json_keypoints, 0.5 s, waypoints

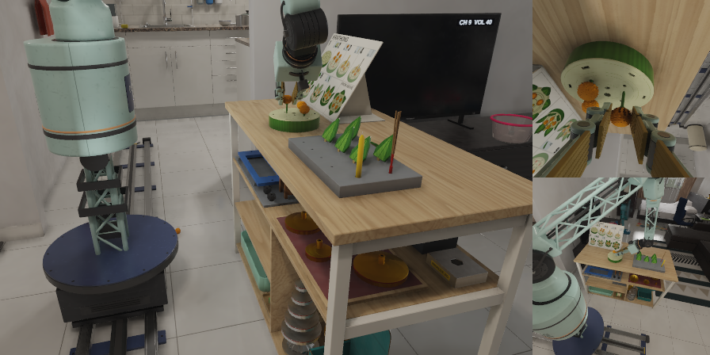R 625 -235 846, 14 75 -64, -98 18 0, 31. Camera 218 -1436 1119, 25 88 -40, 96 -27 0
{"arm": {"points": [608.7, -325.0, 923.6, 649.9, -239.0, 846.5, 600.1, -230.1, 846.4]}}

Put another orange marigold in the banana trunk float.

{"arm": {"points": [609.8, -327.0, 907.4, 648.1, -240.6, 830.0, 603.7, -232.8, 830.0]}}
